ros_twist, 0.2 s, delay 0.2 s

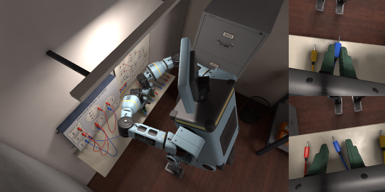R 458 -91 58, -46 -4 -89, -10 100 0, 34. L 432 60 60, -38 3 -92, 7 100 0, 11. Base. Camera 69 627 1346, 29 -45 -84, -83 -56 1

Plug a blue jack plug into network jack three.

right_twist: {linear: {x: 0.001, y: -0.003, z: -0.020}, angular: {x: 0.00, y: 0.00, z: 0.13}}
right_gripper: {position: 0.029}
left_twist: {linear: {x: 0.000, y: 0.000, z: 0.000}, angular: {x: 0.00, y: 0.00, z: 0.00}}
left_gripper: {position: 0.000}
cmd_vel: {linear: {x: 0.000, y: 0.000}, angular: {z: 0.00}}
